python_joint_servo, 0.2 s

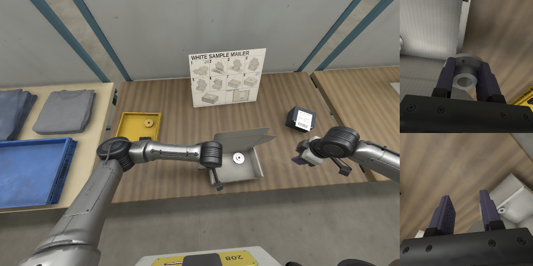R joints 45 89 -66 128 76 -74 -8, 328 -432 182, 0 -1 -100, -75 66 0, 40. L joints 59 11 -89 113 60 -97 103, 331 -50 125, 0 1 -100, -5 100 1, 34. Torso joints 428. Base. Head -4 66. Camera 220 -4 734, 41 -3 -91, -7 -100 0
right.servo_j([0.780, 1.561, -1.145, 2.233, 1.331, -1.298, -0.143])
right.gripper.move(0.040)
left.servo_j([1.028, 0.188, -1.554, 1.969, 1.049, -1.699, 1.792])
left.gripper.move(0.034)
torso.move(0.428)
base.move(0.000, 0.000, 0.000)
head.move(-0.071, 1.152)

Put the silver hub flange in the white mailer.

right.servo_j([0.780, 1.561, -1.145, 2.232, 1.331, -1.296, -0.144])
left.servo_j([1.039, 0.022, -1.548, 1.760, 1.048, -1.675, 1.752])
left.gripper.move(0.000)
